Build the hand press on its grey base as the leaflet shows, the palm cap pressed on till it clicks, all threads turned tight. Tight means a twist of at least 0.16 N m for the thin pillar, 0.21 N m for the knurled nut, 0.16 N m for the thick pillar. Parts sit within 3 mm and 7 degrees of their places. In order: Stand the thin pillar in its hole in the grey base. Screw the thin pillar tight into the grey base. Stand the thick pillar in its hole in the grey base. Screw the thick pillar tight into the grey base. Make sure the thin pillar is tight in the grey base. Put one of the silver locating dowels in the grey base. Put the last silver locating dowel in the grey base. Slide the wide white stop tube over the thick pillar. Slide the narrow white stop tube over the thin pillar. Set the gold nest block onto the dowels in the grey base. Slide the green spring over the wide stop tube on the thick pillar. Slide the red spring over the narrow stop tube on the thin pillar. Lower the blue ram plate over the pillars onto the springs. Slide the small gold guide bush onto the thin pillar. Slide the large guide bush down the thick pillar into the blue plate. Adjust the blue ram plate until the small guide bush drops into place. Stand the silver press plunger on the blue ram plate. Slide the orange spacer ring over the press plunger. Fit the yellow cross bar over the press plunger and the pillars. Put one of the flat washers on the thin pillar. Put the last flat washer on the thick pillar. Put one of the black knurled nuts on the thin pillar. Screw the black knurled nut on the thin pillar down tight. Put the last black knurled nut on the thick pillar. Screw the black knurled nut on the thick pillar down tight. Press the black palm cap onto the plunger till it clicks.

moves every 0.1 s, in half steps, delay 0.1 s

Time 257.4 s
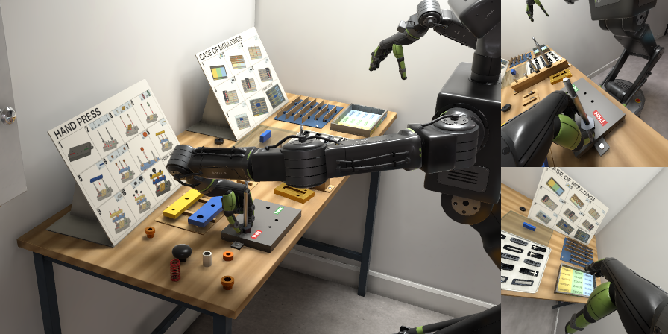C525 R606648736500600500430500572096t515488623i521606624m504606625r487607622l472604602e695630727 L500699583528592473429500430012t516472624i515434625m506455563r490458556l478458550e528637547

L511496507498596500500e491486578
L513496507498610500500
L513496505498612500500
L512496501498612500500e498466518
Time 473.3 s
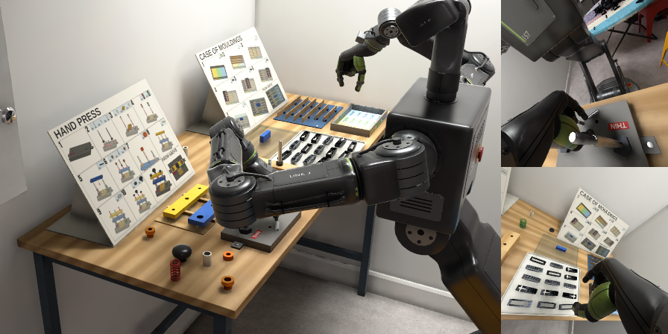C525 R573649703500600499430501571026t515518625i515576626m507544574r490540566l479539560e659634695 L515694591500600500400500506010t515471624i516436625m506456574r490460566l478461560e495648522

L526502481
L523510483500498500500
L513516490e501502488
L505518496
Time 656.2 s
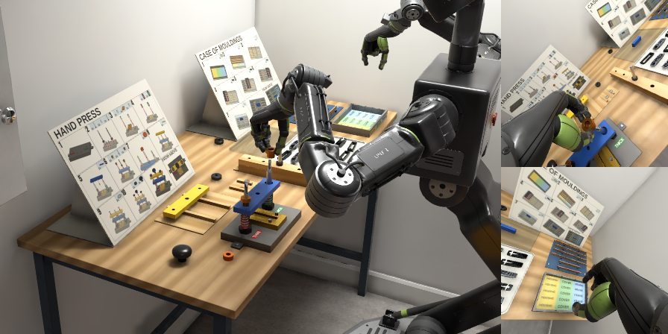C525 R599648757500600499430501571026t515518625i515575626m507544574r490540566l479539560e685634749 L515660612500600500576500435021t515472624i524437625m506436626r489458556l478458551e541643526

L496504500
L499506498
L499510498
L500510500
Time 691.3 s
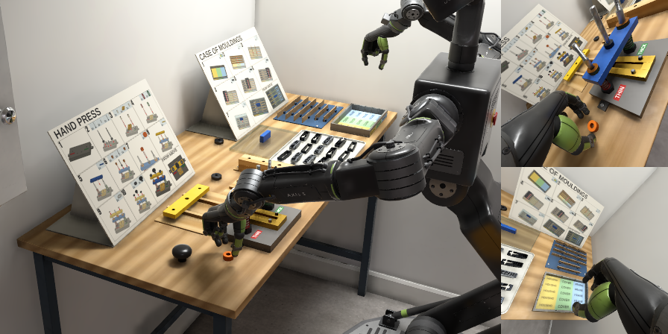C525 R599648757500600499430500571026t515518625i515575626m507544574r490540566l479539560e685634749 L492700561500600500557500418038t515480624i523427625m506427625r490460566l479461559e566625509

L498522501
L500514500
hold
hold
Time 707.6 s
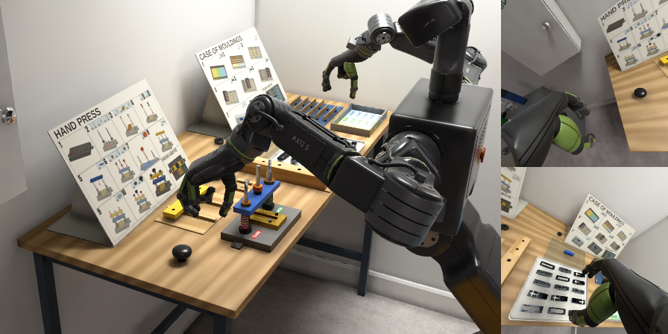C525 R560653692500600499426501568070t515506624i524591625m506592625r490540566l479539560e645628699 L483648513500600500600500491036t514479624i524428625m506428626r490460566l479461560e555610451

R404532432500492500500t500504500i500499500m500499500
R407530433500492500500t501514499i500496500m500497500r500500499l500500499e386470516
R406530431501492502500t500502500i500496500m500496500r500501500l501500500e382474507
R408530430501492502500t501512499i499491500m500492499r500500499l500500499e382478498
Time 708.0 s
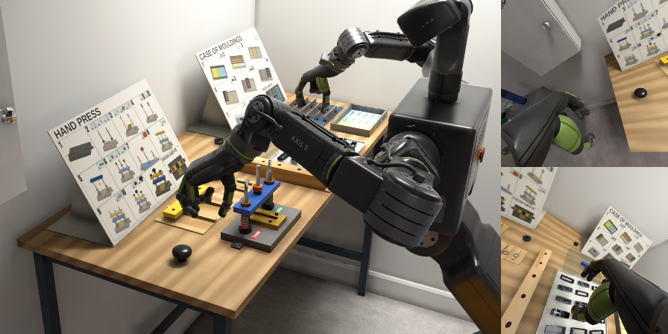C525 R540660677501600499423501563051t515518624i524584625m506584625r490540565l478539559e621621703 L483649513500600500600500491036t514479624i524428625m506428626r490460566l479461560e555610451

R409532432500492500500t500495500i500497500m500497500r500500501l501500500e382484489
R407532433501490502500
R407532433501490502500t499493501
R409530432501492502500
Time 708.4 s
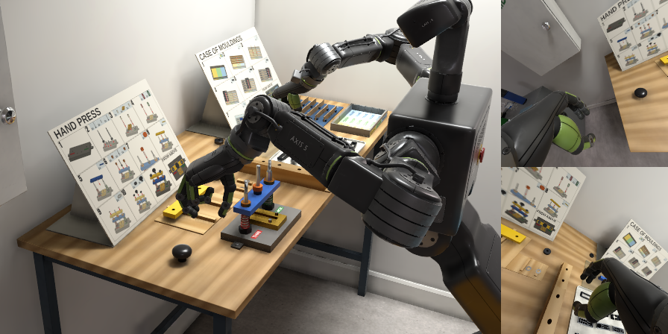C525 R520667662501600500418501558048t515516624i524579625m506579625r490540566l479539559e595620699 L483649513500600500600500491036t514479624i524428625m506428626r490460566l479461560e555610451

R409530432501492502500
R409530432499492503500e400506447
R409530432498492501500
R410528434501492502500
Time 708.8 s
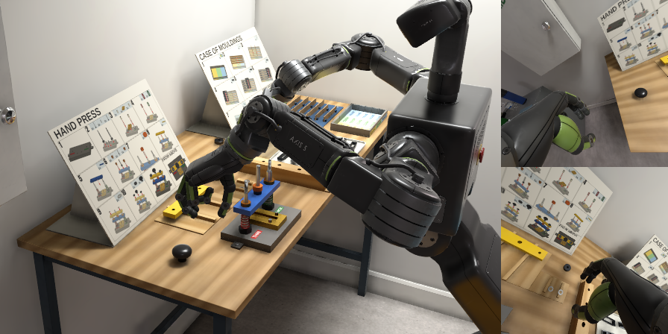C525 R500674647501600500415501553050t515514625i524579625m506580625r490540566l479539559e573621688 L483649513500600500600500491036t514479624i524428625m506428626r490460566l479461560e555610451

R410530434501490502500
R410530434501490502500
R408530435501492502500e429520418
R411534436499492503500e436520415
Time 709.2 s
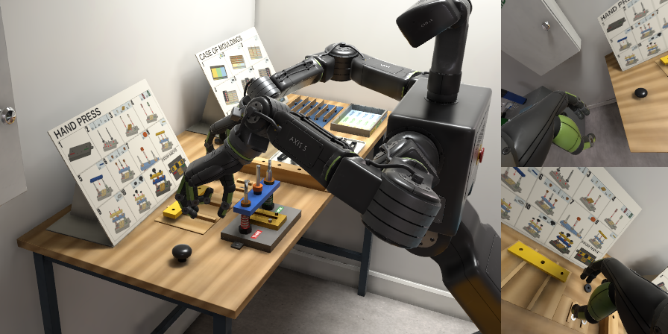C525 R480681632501600500412501547050t515514625i524579625m506580625r490540566l479539559e556626671 L483649513500600500600500491036t514479624i524428625m506428626r490460566l479461560e555610451

R418536441499492503500
R448542465
R482544489
R499532503
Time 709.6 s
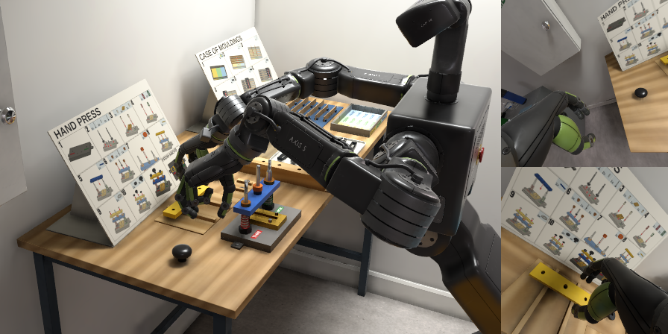C525 R465690621501600500410501543050t515514625i524579625m506580625r490540566l479539559e548632659 L482649513500600500600500491036t514479624i524428625m506428626r490460566l479461560e555610451

R503514505
hold
hold
hold
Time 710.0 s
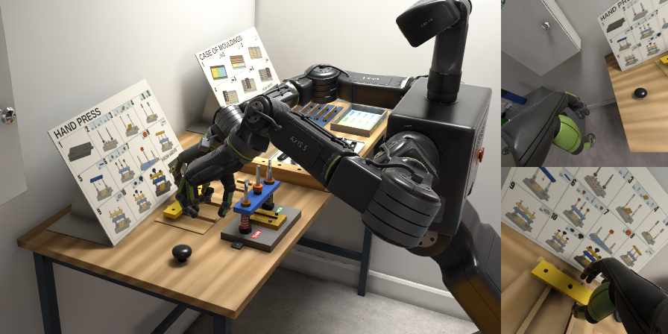C525 R465694621500600500410500544050t515514625i524579625m506580625r490540566l479539559e548634659 L483649513500600500600500491036t514479624i524428625m506428626r490460566l479461560e555610451

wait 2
R503498501
hold
R503498501
R505498502
hold
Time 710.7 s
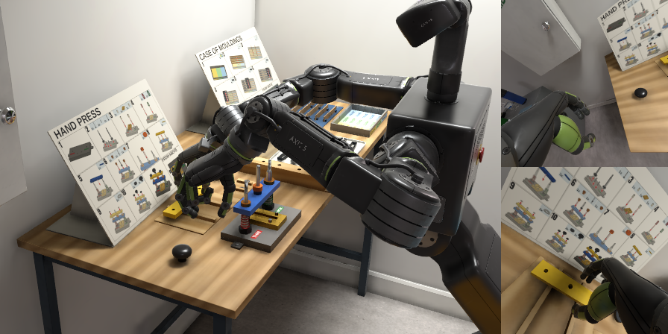C525 R465694621500600500410500544050t515514625i524579625m506580625r490540566l479539559e549634659 L483649513500600500600500491036t514479624i524428625m506428626r490460566l479461560e555610451

hold
hold
R496502495
R490506487500498500500
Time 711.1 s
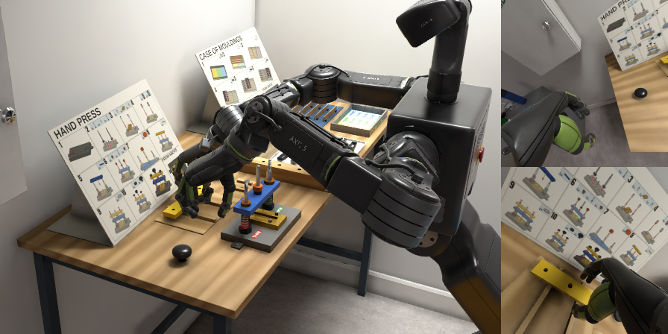C525 R466694621500600500410500544050t515514625i524579625m506580625r490540566l479539559e548634659 L483649513500600500600500491036t514479624i524428625m506428626r490460566l479461560e555610451

R487514482
R487518482
R492520488
R498518496501500502500
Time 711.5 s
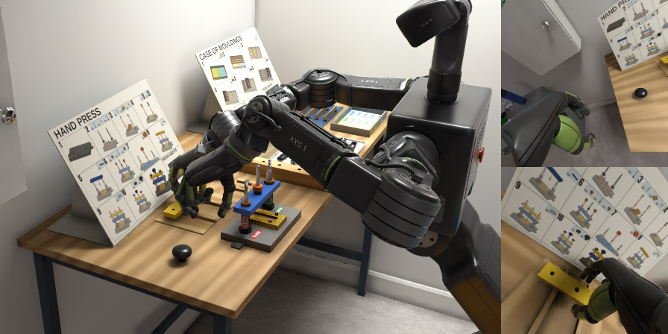C525 R462697617500600500410500543050t515514625i524579625m506580625r490540566l479539559e546637654 L483649513500600500600500491036t514479624i524428625m506428626r490460566l479461560e555610451

R503512501
hold
hold
hold
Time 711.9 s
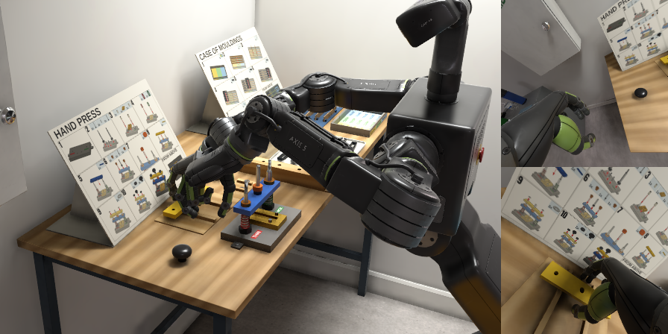C525 R462700617500600500410500543050t515514625i524579625m506580625r490540566l479539559e546638654 L483649513500600500600500491036t514479624i524428625m506428626r490460566l479461560e555610451

Rt500506499i500495500m500496500
hold
Rt500506500i500495500m500495500
Rt500504500i500495500m500496500
Ri500495500m500496500
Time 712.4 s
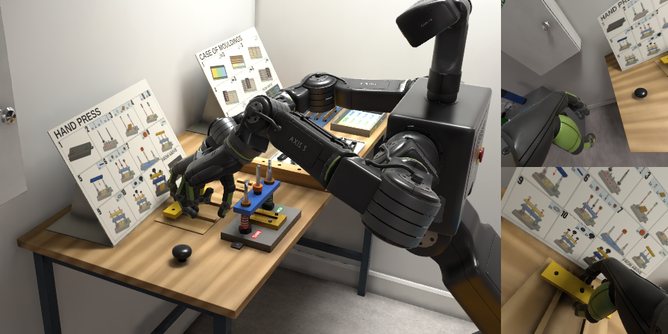C525 R462700617500600500410500543039t515520624i524574625m506575625r490540566l479539559e546638654 L483649513500600500600500491036t514479624i524428625m506428626r490460566l479461560e555610451

Rt500503500i500496500m500496500
Rt500503500i500501500m500496500
Rt500504500m500496500
R503498501t500504499i500497499m500498499
Rt501516496i499490498m500493497r500500498l500500498
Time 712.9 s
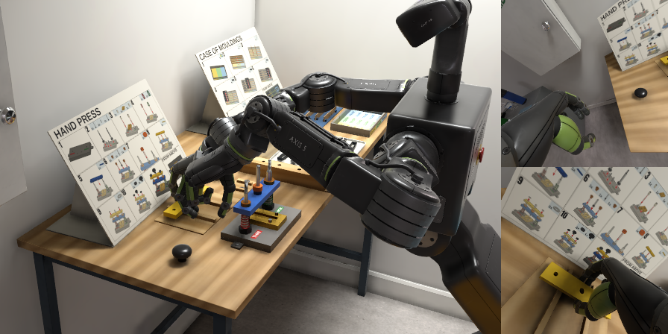C525 R462700617500600500410500543034t515523624i524572625m506571625r490540566l479539559e546638654 L483649513500600500600500491036t514479624i524428625m506428626r490460566l479461560e555610451

Rt503527491i498485496m500487495r500500497l500500497
Rt503529490i498485496m500486495
Rt503529490i498485496m500485495r500500497l501500497
Rr500500497
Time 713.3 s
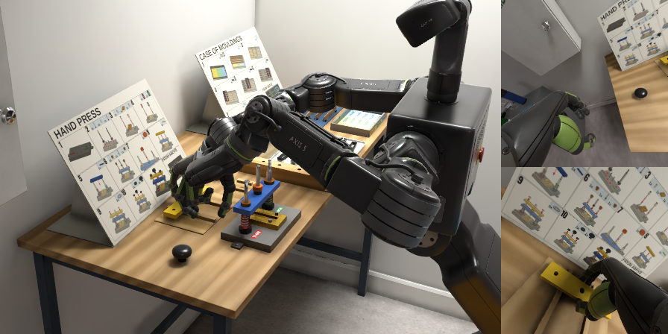C525 R462700617500600500410500543030t515525624i523570625m506570625r490540563l479539556e546638654 L483649513500600500600500491036t514479624i524428625m506428626r490460566l479461560e555610451

Rl501501498
Rr500500497l500500498
hold
R503492501r500501497l500500498
R503482501
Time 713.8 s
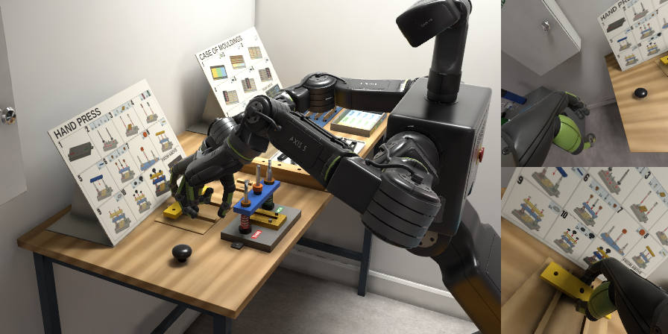C525 R462700617500600500410500543030t515525624i523570625m507570625r490540559l479539554e546638654 L483649513500600500600500491036t514479624i524428625m506428626r490460566l479461560e555610451

R503468501e497476499
R504456500r499501499l500501499
R518442492
R544432480
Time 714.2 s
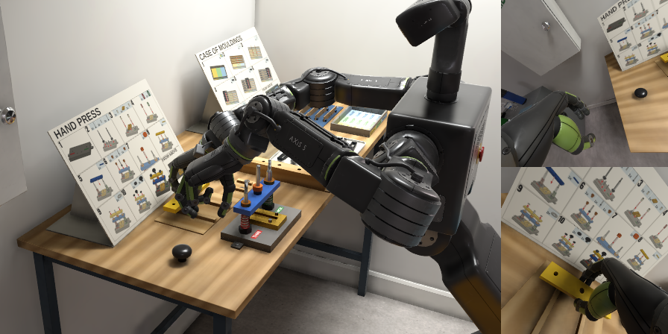C525 R463693617500600500410500543030t515525624i523570625m507570625r490541557l479540552e547632655 L483649513500600500600500491036t514479624i524428625m506428626r490460566l479461560e555610451

R563426469r500501499l500501499
R577424462
R583422459499500498500e511452515
R585422460r500501499l500501500e511448508
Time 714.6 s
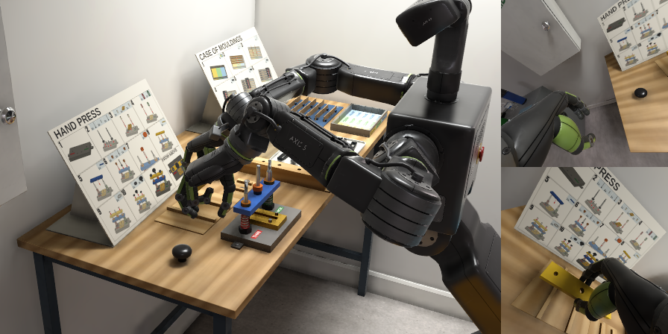C525 R476678610499600500410499543030t515525624i523570625m507570625r490542556l478541551e549623660 L483649513500600500600500491036t514479624i524428625m506428626r490460566l479461560e555610451

R584424459e511450504
R584424459e510448498
R585424460
R584422459
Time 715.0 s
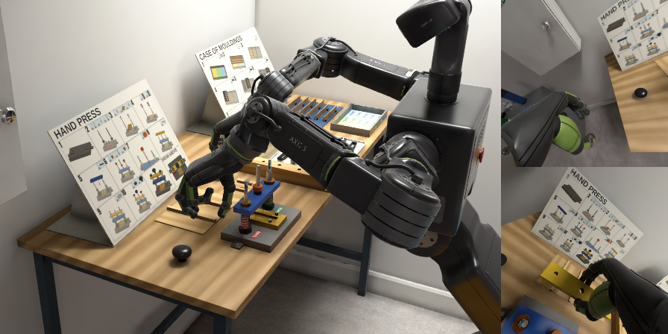C525 R494662602499600500410499543030t515525624i523570625m507570625r490543556l478542551e552612661 L483649513500600500600500491036t514479624i524428625m506428626r490460566l479461560e555611451

R572450464
R549498477
R526526490
R510528498
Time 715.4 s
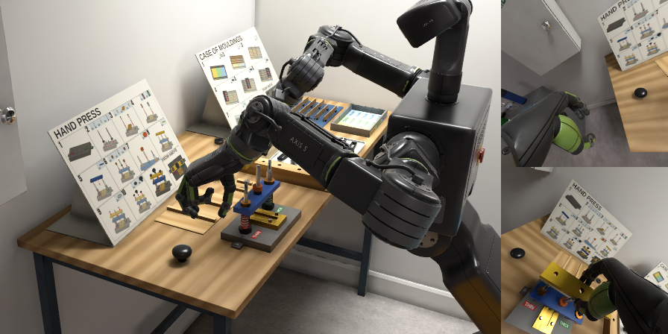C525 R507656595500600500410500543030t515525624i523570625m507570625r490543556l478542551e552610659 L483649513500600500600500491036t514479624i524428625m506428626r490460566l479461560e555611451

R502516499
hold
R503500501
hold
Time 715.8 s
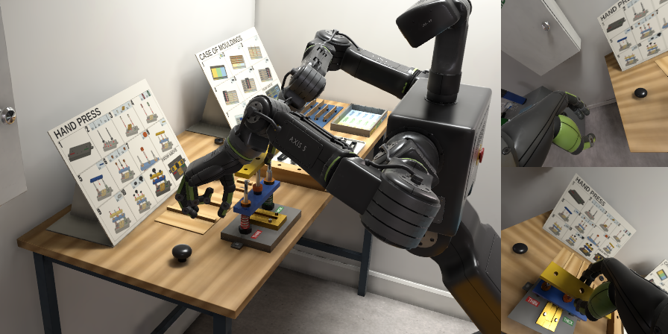C525 R507660595500600500410500543030t515525624i523570625m507570625r490543556l478542551e551611659 L483649513500600500600500491036t514479624i524428625m506428626r490460566l479461560e555611451

hold
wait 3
R504496503498500501500
R504498509
R505500511497498504500
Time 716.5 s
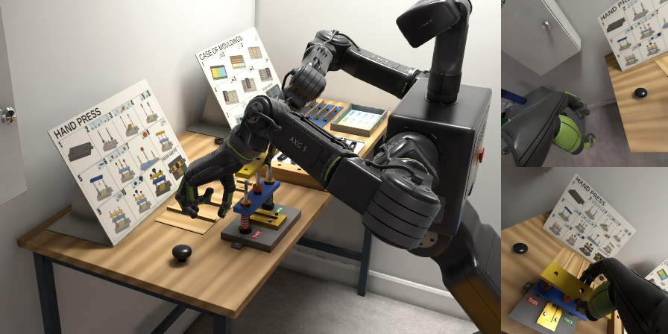C525 R507660596500600499410500543030t515525624i523570625m507570625r490543556l478542551e552612660 L483649513500600500600500491036t514479624i524428625m506428626r490460566l479461560e555611451

R503504507
R504508503
R502508499
R502508499
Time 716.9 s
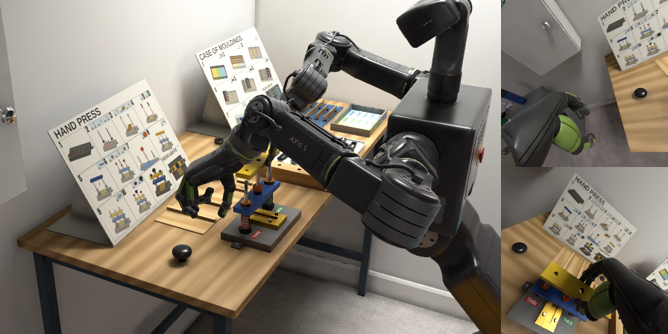C525 R507662596499600499409500542030t515525624i523570625m507570625r490543556l478542551e552613662 L483649513500600500600500491036t514479624i524428625m506428626r490460566l479461560e555611451

R503508501
hold
hold
hold
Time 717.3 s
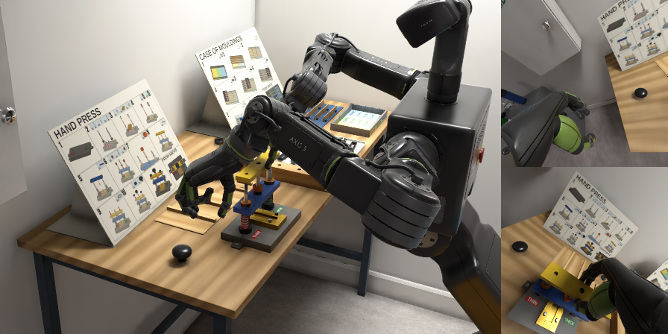C525 R507663596499600499409500542030t515525624i523570625m507570625r490543556l478542551e552614662 L483649513500600500600500491036t514479624i524428625m506428626r490460566l479461560e555611451

hold
R503498501
R503500501500502500500
R503504501
R503508501e498498496
R503510501
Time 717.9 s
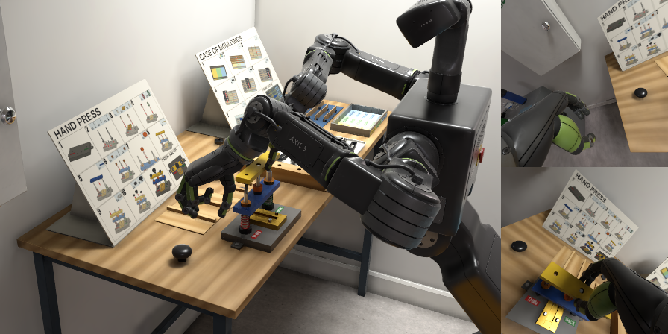C525 R507665596499600499410500543030t515525624i523570625m507570625r490543556l478542551e552614661 L483649513500600500600500491036t514479624i524428625m506428626r490460566l479461560e555610451

R503508501
R503508501
R501508502
R503508501
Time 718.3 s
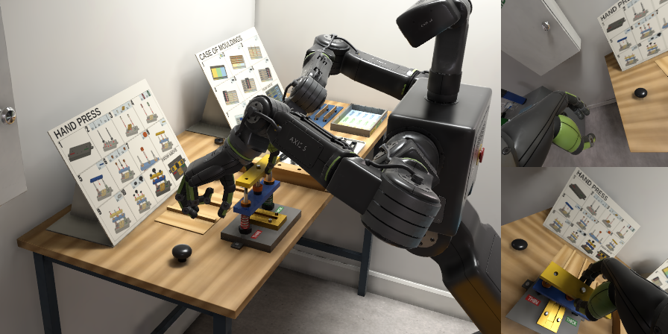C525 R507667596499600499410500543030t515525624i523570625m507570625r490543556l478542551e551615661 L483649513500600500600500491036t514479624i524428625m506428626r490460566l479461560e555610451

R503508501i499486497m498485495
R503510501
R501510502
R501508502
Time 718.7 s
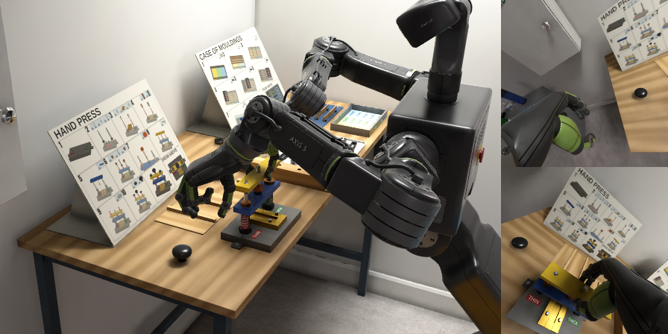C525 R507670596499600499410500543030t515525624i524570625m505570625r490543556l478542551e551617661 L483649513500600500600500491036t514479624i524428625m506428626r490460566l479461560e555610451

R503508501
R503508501
R503508501
R501508502
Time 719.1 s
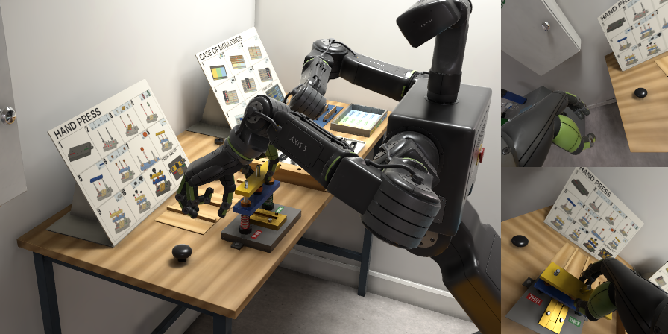C525 R507672596499600499410500543030t515525624i524570625m505570625r490543556l478542551e551618661 L483649513500600500600500491036t514479624i524428625m506428626r490460566l479461560e555610451

hold
R503496501
hold
hold
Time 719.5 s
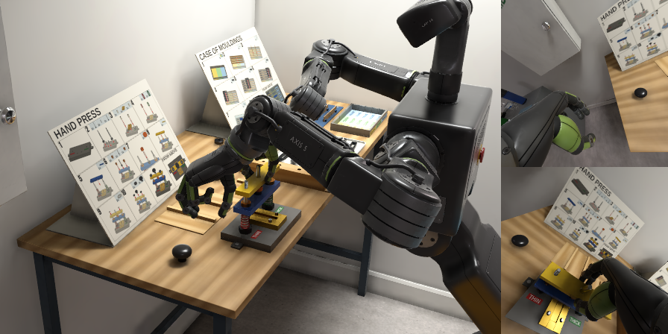C525 R507672596499600499410500543030t515525624i524570625m505570625r490543556l478542551e551618661 L483649513500600500600500491036t514479624i524428625m506428626r490460566l479461560e555610451

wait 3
R502498504t501518495i499491498m500491497
Rt500503500i500498500m500498500
Rt500498500i500502500m500502500
Rt500497500i500504500m500504500
Rt500493500i500508500m500508500r500499501l500499501
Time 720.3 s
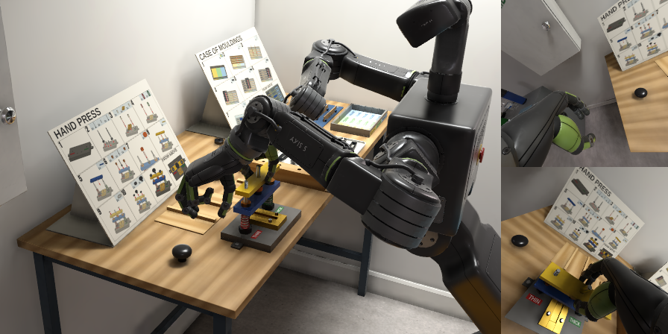C525 R507672596499600499410500543034t515522624i524571626m505571625r490543556l478542551e551618662 L483649513500600500600500491036t514479624i524428625m506428626r490460566l479461560e555610451

Rt500492500m501507500r500497503l500500503
Rt500494500i500504500m501504500r500498506l500499504
Rt500498500r500499504l501498506
R502496499r500500503
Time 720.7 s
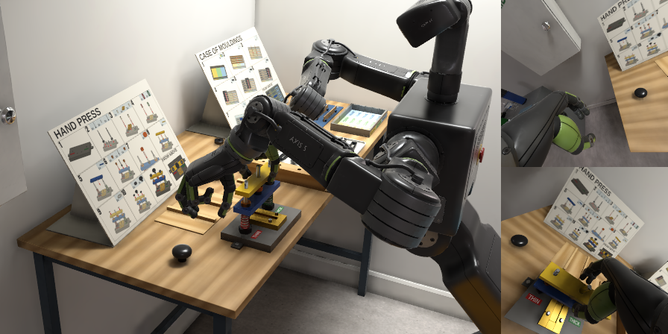C525 R507672596499600499410500543048t515515624i524578626m506578625r490540560l478541554e551618662 L483649513500600500600500491036t514479624i524428625m506428626r490460566l479461560e555610451

R502486499t500501500r500500502l500500502
R503474501r500500502l500500502
R503458501r500500502
R503446501r500500502l501499502
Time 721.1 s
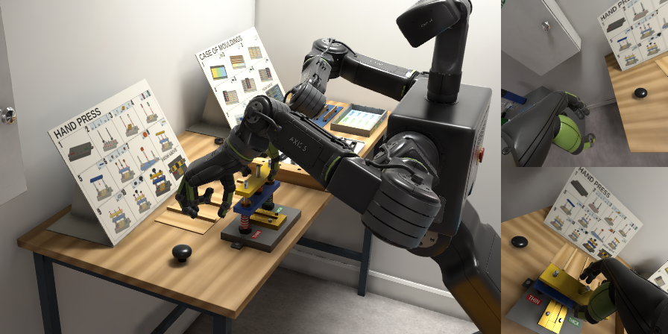C525 R507669596499600499410500543048t515515624i524578626m506578625r490540563l478540558e551616661 L483649513500600500600500491036t514479624i524428625m506428626r490460566l479461560e555610451

R503442501r500500502
R503450501r500500502
R503472501
hold
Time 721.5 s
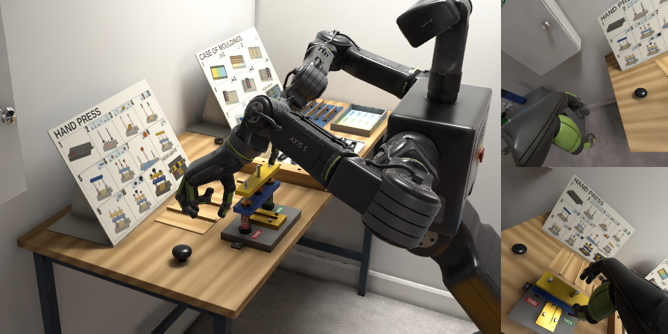C525 R507658596499600499410499543047t515515624i524578626m506578625r490540565l479539560e552611661 L483649513500600500600500491036t514479624i524428625m506428626r490460566l479461560e555610451

hold
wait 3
Rt500495501i499506501m500491496
Rt500486501i496516501m499475482
Rt500478500i493521500m500467463
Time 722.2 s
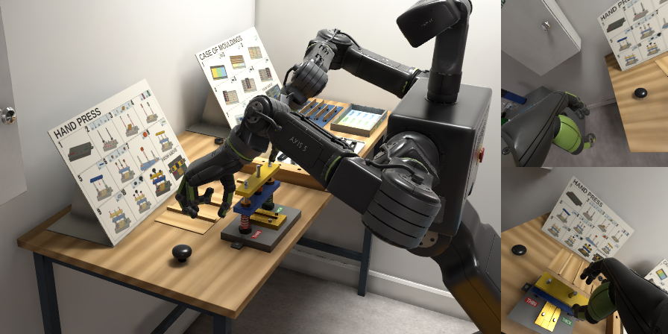C525 R507658596499600499410500543051t515510625i523585627m505567620r490540566l479539560e552611661 L483649513500600500600500491036t514479624i524428625m506428626r490460566l479461560e555610451

Rt500478498i494521497m501476457
Ri495512497m501490469
Rt500493498m501498488
Rm500500495
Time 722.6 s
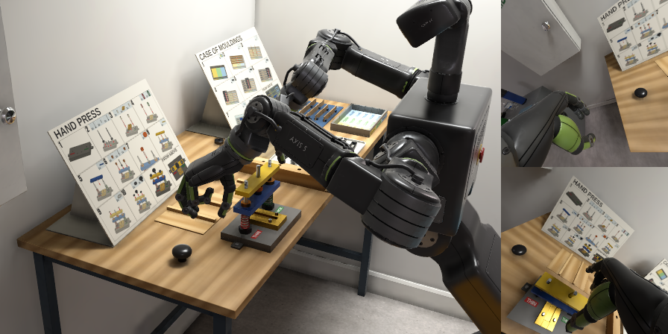C525 R507658596499600499410500543070t515489623i516605624m506543577r490540566l479539560e552611661 L483649513500600500600500491036t514479624i524428625m506428626r490460566l479461560e555610451

hold
R501502511t500514501i499491501
R495508536t501517500i500489502
R488516565t500515498i500487501
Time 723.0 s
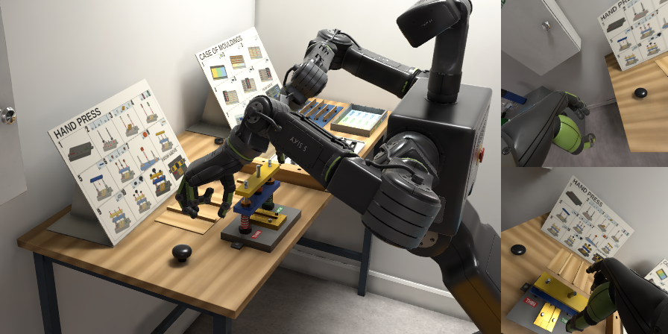C525 R507659599499600499410500543056t515499624i515597625m506543575r490540566l479539560e554612664 L483649513500600500600500491036t514479624i524428625m506428626r490460566l479461560e555610451

R485522586t500510492i500488492e537514560
R483526596502500499500t501512484i500489489
R482528599i501489483
R481530601t501511490i502490489
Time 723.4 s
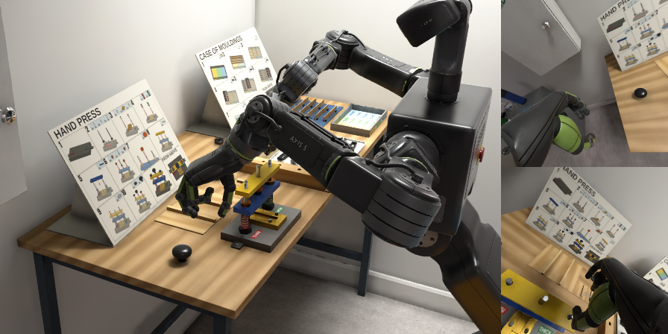C525 R503664619500600499410500543033t517514610i515581614m506543575r490540566l479539560e562617677 L483649513500600500600500491036t514479624i524428625m506428626r490460566l479461560e555610451

R483530601t500511496i501490493
R484536594t501510499i501490499
R485550582t500504499i500499499m500500499l500500499e538528535
R488566565t500496500i500499500m500500499l501500500e526532523
